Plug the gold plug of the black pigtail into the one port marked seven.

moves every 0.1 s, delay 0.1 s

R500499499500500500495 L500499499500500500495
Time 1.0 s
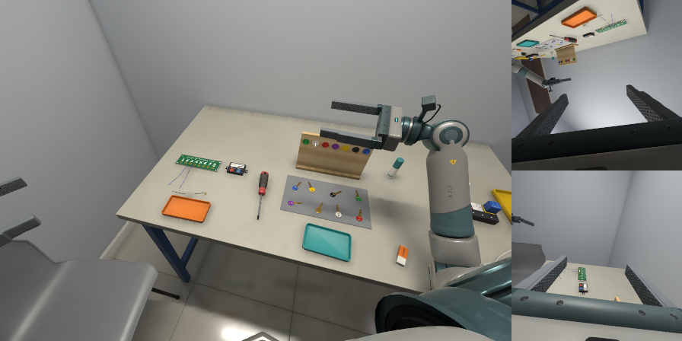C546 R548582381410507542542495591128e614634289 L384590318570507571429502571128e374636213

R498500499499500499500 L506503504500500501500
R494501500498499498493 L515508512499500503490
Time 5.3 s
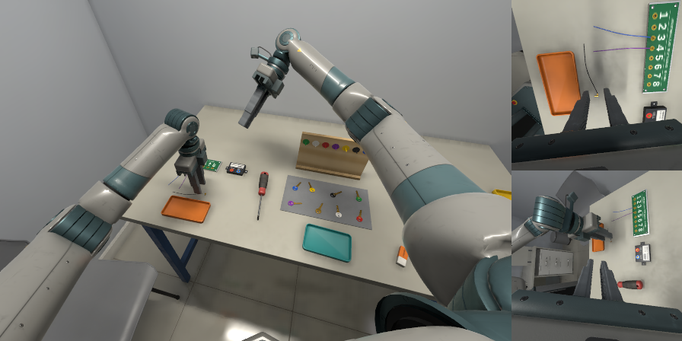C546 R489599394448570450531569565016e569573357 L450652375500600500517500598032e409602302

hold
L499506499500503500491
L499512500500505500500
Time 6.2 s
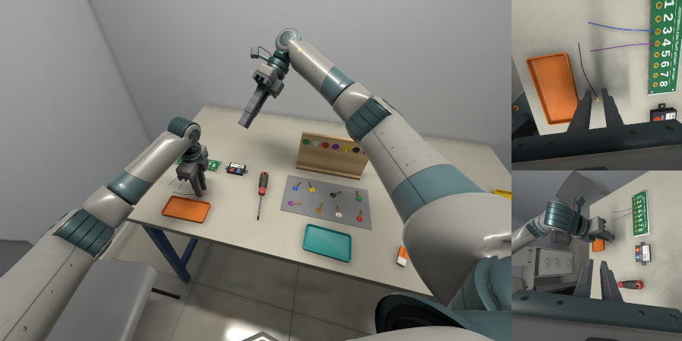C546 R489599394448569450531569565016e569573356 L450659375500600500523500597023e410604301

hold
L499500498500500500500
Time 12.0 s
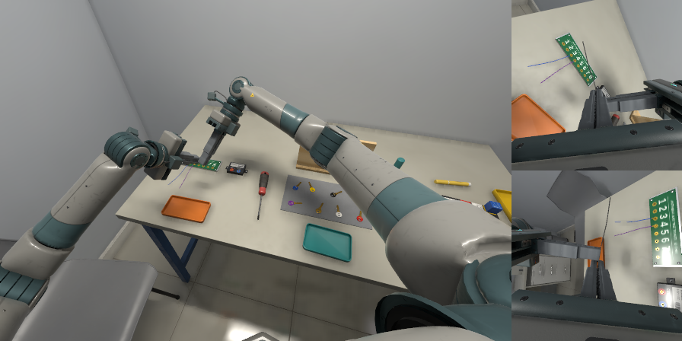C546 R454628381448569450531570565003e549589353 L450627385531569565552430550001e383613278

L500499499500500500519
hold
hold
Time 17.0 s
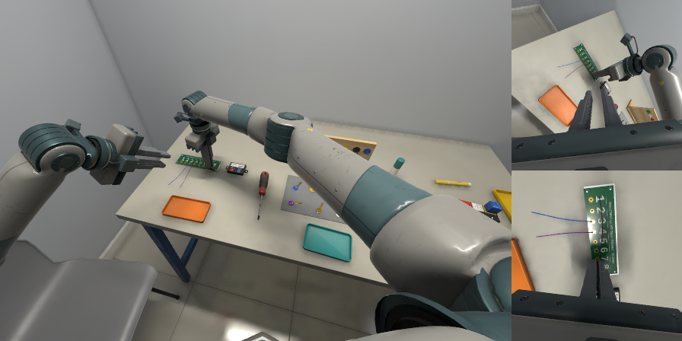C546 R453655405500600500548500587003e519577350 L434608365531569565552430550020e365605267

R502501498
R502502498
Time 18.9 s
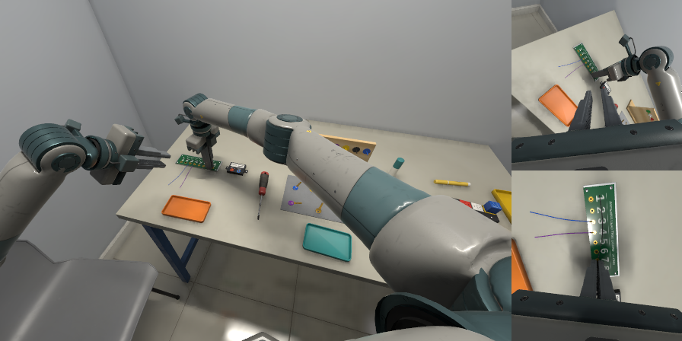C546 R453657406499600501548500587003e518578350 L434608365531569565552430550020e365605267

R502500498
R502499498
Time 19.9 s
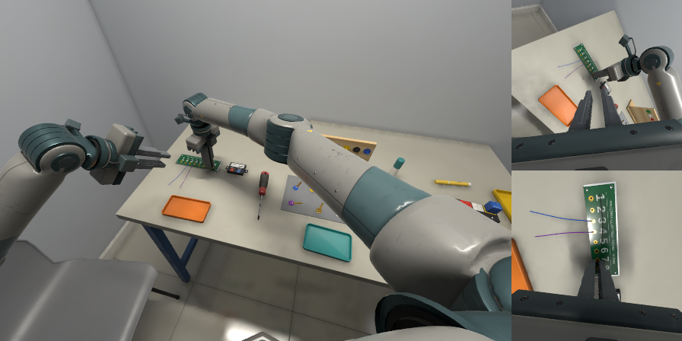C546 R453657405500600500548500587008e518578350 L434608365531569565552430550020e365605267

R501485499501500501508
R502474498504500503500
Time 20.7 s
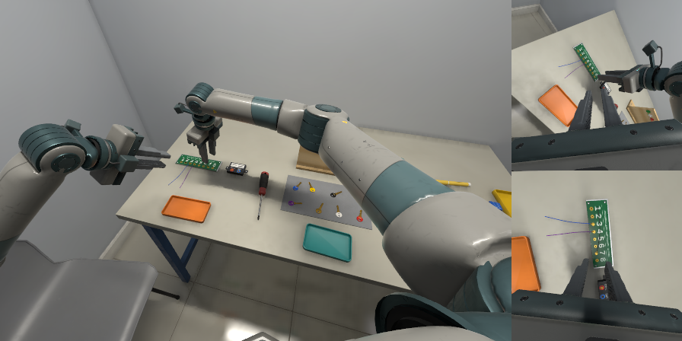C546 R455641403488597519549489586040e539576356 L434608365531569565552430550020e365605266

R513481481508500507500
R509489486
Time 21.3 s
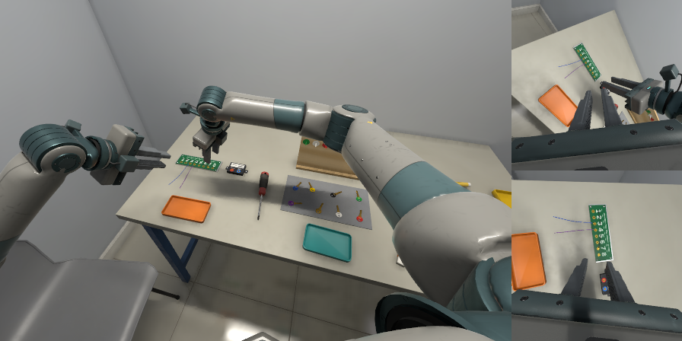C546 R459635397481594529550484585040e555576357 L434609365531570565552430550020e365605267

hold
hold
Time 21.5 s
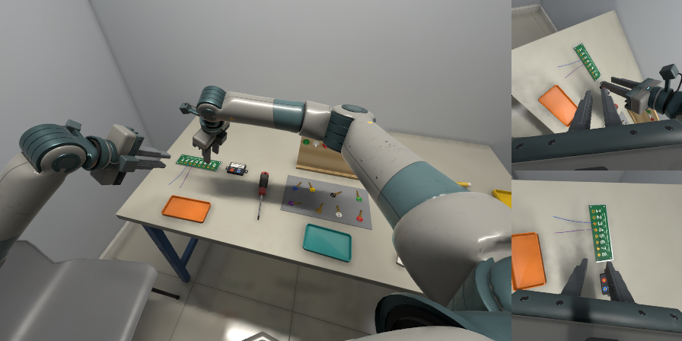C546 R459635397481594529550484585040e555576357 L434608365531570565552430550020e365605267

R501499499
hold
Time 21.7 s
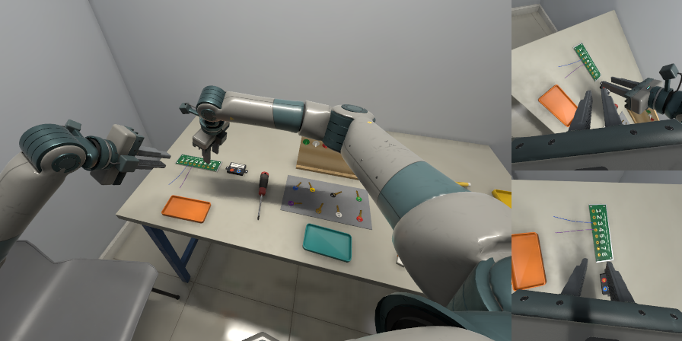C546 R459635397481594529550484585040e554576357 L434608365531570565552430550020e365605267

hold
hold
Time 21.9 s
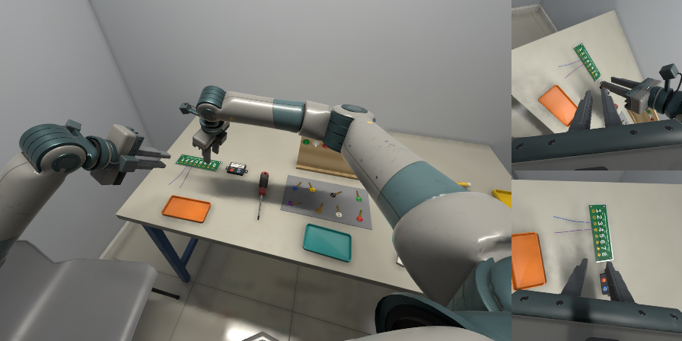C546 R459635397481594529550484585040e554576357 L434608365531570565552430550020e365605267

hold
hold
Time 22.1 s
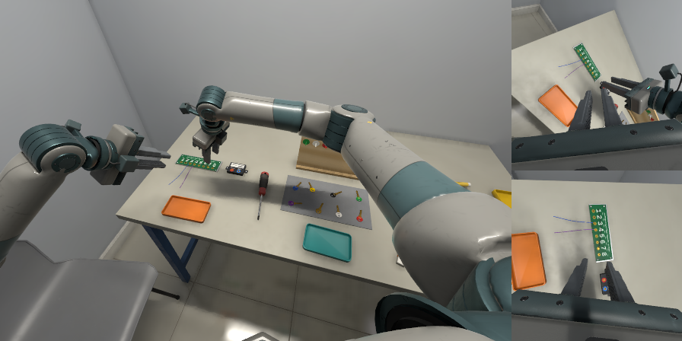C546 R459635397481594528550484585040e555576357 L434608365531570565552430550020e365605267

hold
hold
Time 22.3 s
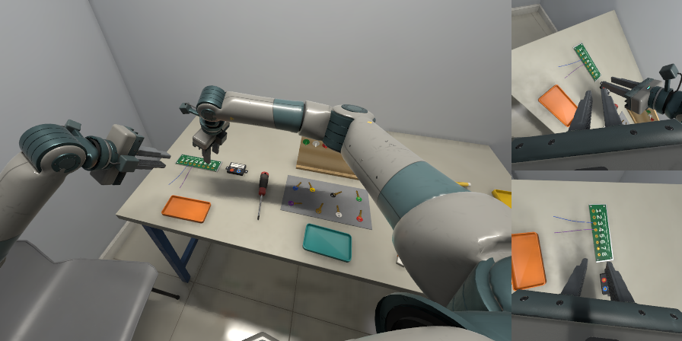C546 R459635397481594528550484585040e555576357 L434608365531570565552430550020e365605267

done
